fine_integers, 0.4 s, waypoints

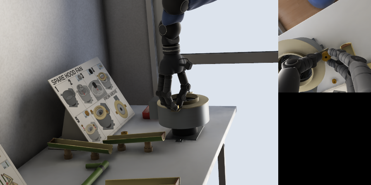R 708 -174 951, 0 0 -100, 36 93 0, 13, tips 0 -18 176, 15 18 178, -15 17 177. Base. Camera 38 1237 1412, 48 -84 -26, -87 -48 -9
70771,-17356,95122,-5784,-30841,21,1252,0,-1780,17603,1517,1751,17757,-1517,1693,17735,0,0,0

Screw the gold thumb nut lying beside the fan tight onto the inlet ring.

70686,-17249,95165,-12360,-28877,42,0,0,-1031,17300,1517,1252,17593,-1517,1121,17576,5,0,-1
